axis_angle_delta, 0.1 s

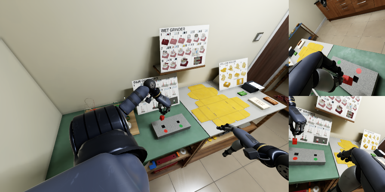R 522 110 279, -8 35 -93, 63 75 23, 96, tips 15 -12 123, 21 106 124, 4 106 125, -13 107 122, -28 104 102. L 428 427 199, 0 0 -100, -71 71 0, 0, tips 16 -38 124, 24 -51 125, 6 -50 125, -10 -41 59, -22 -41 54. Base. Head 61 42. Camera 91 73 770, 36 65 -67, 88 -48 0

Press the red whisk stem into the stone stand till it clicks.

right position: -0.1 0.0 0.0; thumb: 0.0 0.0 0.0
left position: 1.1 -1.2 -4.2; rotation: -0.07 -0.13 -0.99 3.7; thumb: 0.0 -0.6 -0.2; index: -0.1 0.3 -0.1; middle: 0.1 0.3 -0.1; ring: 0.0 0.0 0.0; little: 0.1 0.1 0.1
base: 0.0 0.0 0.0
